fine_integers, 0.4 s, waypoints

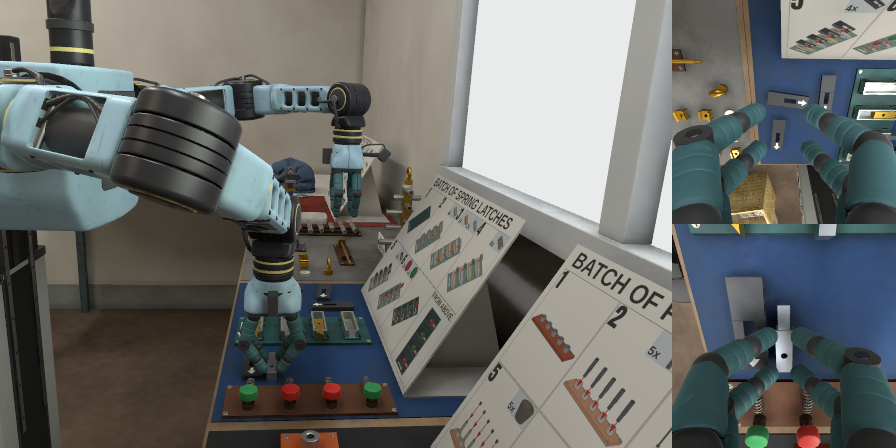R 365 -144 24, 0 0 -100, 100 1 0, 10, tips 19 -13 131, 19 13 131, -19 13 131, -19 -13 131. L 507 196 190, 0 0 -100, 0 -100 0, 30, tips 18 23 131, 19 -23 131, -19 -23 131, -19 23 131. Base. Camera 371 -888 419, 11 97 -24, 99 -10 4
36494,-14424,2434,-22119,-22282,25,988,1865,-1272,13135,1857,1335,13086,-1857,1347,13082,-1857,-1287,13067,50738,19585,18988,31379,34,26,2993,1849,2319,13114,1857,-2294,13142,-1857,-2320,13135,-1857,2321,13144,0,0,0

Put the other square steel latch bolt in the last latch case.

36501,-14422,2430,-22125,-22284,25,55,1866,-542,12855,1857,422,12809,-1857,421,12801,-1857,-448,12781,50742,19584,18989,31379,32,25,3042,1849,2324,13112,1857,-2348,13095,-1857,-2351,13142,-1857,2315,13150,-12,1,-1
